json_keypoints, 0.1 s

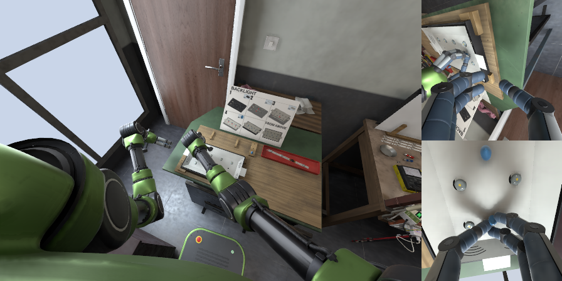R 530 227 888, -9 1 -100, -99 9 9, 0, tips 0 -9 145, 12 12 147, -12 0 143. L 512 405 958, 29 -63 -72, 33 77 -54, 22, tips 0 20 145, 12 -19 147, -12 -19 147. Base. Camera 102 24 1710, 55 17 -82, 29 -96 0
{"right": {"points": [541.3, 225.7, 1007.4, 540.1, 226.0, 887.0, 520.2, 227.8, 888.9], "thumb": [0.0, -8.9, 144.6], "index": [11.5, 11.8, 146.7], "middle": [-11.5, 0.1, 143.2]}, "left": {"points": [476.6, 481.2, 1044.0, 518.9, 421.6, 946.5, 504.9, 389.2, 969.3], "thumb": [0.0, 20.1, 145.2], "index": [11.5, -19.2, 146.5], "middle": [-11.5, -18.7, 146.8]}, "base": [0.0, 0.0, 0.000]}

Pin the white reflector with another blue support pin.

{"right": {"points": [532.1, 226.4, 1000.5, 538.9, 226.2, 880.3, 519.0, 228.0, 880.8], "thumb": [0.0, 1.8, 139.4], "index": [11.5, -5.2, 139.8], "middle": [-11.5, -2.2, 142.3]}, "left": {"points": [477.1, 481.5, 1043.7, 519.3, 421.7, 946.4, 505.4, 389.6, 968.9], "thumb": [0.0, 19.8, 145.1], "index": [11.5, -19.3, 146.5], "middle": [-11.5, -18.6, 146.8]}, "base": [-0.2, 0.0, 0.000]}
